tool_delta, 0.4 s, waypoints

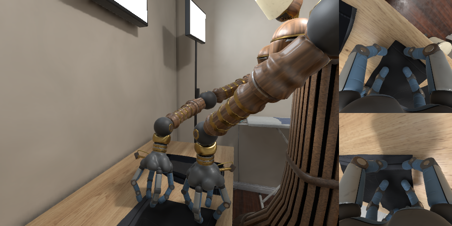R -80 437 632, -19 93 -31, 94 26 21, 62, tips 0 -43 179, 38 -2 177, -2 39 177, -43 0 179. L 116 445 573, -1 100 -1, 87 0 -50, 66, tips 0 43 179, 42 0 179, 0 -43 179, -43 1 179. Camera 465, 0 16 99, 100 2 0

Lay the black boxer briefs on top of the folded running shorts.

R536530495487519518509t500500500i511505503m505508503r501500500 L516501502500501519501t500500500i500500500m501500500r501499500
